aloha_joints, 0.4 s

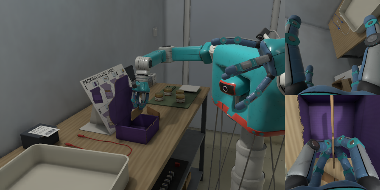R joints 64 63 -59 110 84 -73 136, 471 -218 129, 17 26 -95, 23 -95 -22, 4, tips 0 -6 122, 10 0 122, 0 11 122, -6 0 122. L joints 9 71 53 129 -90 84 -92, 367 432 448, 89 -27 -37, -39 -86 -32, 126, tips 0 73 123, 73 0 123, 0 -73 123, -73 0 123. Torso joints 472. Base. Camera 629 925 584, -14 -94 -32, -99 16 -3
[0.151, 1.244, 0.930, 2.259, -1.578, 1.466, -1.611, 1.00, 0.000, 0.073, 0.123, 0.073, 0.000, 0.123, 0.000, -0.073, 0.123, -0.073, 0.000, 0.123, 1.112, 1.099, -1.036, 1.912, 1.471, -1.275, 2.376, 0.03, 0.000, -0.006, 0.122, 0.010, 0.000, 0.122, 0.000, 0.011, 0.122, -0.006, 0.000, 0.122, 0.472, 0.000, 0.000, 0.000]

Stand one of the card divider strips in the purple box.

[0.151, 1.244, 0.930, 2.259, -1.578, 1.466, -1.611, 1.00, 0.000, 0.073, 0.123, 0.073, 0.000, 0.123, 0.000, -0.073, 0.123, -0.073, 0.000, 0.123, 1.066, 1.067, -1.053, 1.890, 1.425, -1.227, 2.394, 0.00, 0.000, 0.007, 0.114, -0.004, -0.008, 0.113, -0.001, 0.005, 0.119, 0.011, -0.001, 0.111, 0.472, 0.000, 0.000, 0.000]
